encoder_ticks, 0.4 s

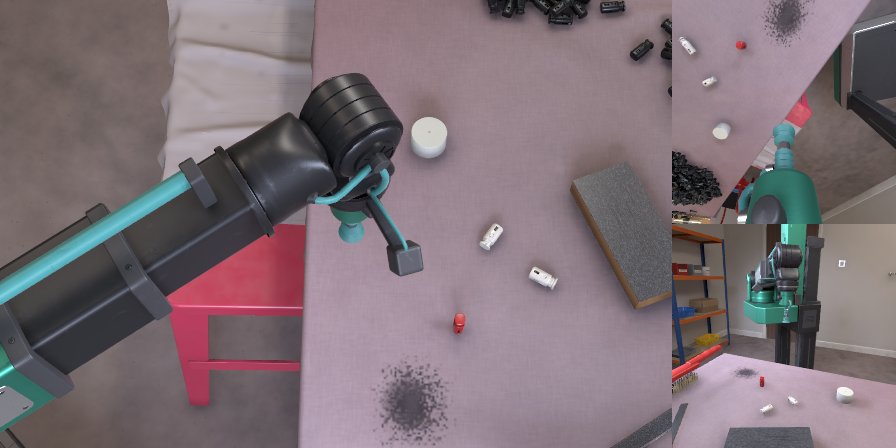R joints -78 97 79 79 0 -98 78, 180 619 915, 0 0 -100, 0 -100 0, 40. Torso joints 526. Camera 528 290 1881, -34 30 -89, 69 72 -2
1159,3157,79,79,2050,938,2936,40,526

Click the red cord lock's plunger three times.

1216,3107,106,106,2048,989,2879,40,526
